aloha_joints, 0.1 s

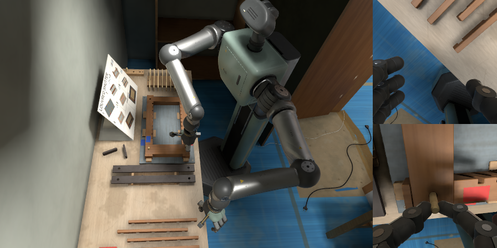R joints 97 -14 -113 92 -69 10 -57, 383 109 81, -3 -9 -100, -32 -94 9, 4, tips 0 -12 144, 23 79 145, 0 10 146, -23 78 145. L joints 107 76 -116 97 -80 3 -138, 454 505 135, 0 -1 -100, 36 -93 1, 72, tips 0 46 145, 23 -44 147, 0 -44 146, -23 -44 147. Torso joints 768. Base. Camera 778 745 1289, -30 -51 -81, -91 40 9
[1.864, 1.330, -2.022, 1.701, -1.397, 0.051, -2.409, 0.57, 0.000, 0.046, 0.145, 0.023, -0.044, 0.147, 0.000, -0.044, 0.146, -0.023, -0.044, 0.147, 1.701, -0.236, -1.980, 1.598, -1.203, 0.167, -0.988, 0.03, 0.000, -0.012, 0.144, 0.023, 0.079, 0.145, 0.000, 0.010, 0.146, -0.023, 0.078, 0.145, 0.768, 0.000, 0.000, 0.000]

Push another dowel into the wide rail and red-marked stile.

[1.864, 1.330, -2.022, 1.701, -1.397, 0.051, -2.409, 0.57, 0.000, 0.047, 0.145, 0.023, -0.045, 0.147, 0.000, -0.044, 0.147, -0.023, -0.045, 0.147, 1.690, -0.239, -1.989, 1.593, -1.197, 0.158, -0.988, 0.00, 0.000, 0.000, 0.139, 0.023, 0.079, 0.145, 0.000, -0.009, 0.137, -0.023, 0.078, 0.145, 0.768, 0.000, 0.000, 0.000]
